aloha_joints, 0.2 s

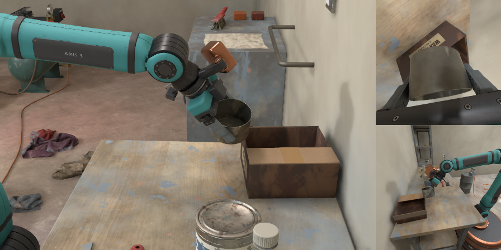R joints 0 -14 111 18 44 7, 651 48 1033, 62 22 -75, 13 92 37, 91. Camera 642 -1001 1498, -8 91 -41, 100 8 -1
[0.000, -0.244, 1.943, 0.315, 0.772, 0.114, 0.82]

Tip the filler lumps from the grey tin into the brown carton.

[-0.029, -0.164, 1.878, 0.487, 0.758, 0.196, 0.73]
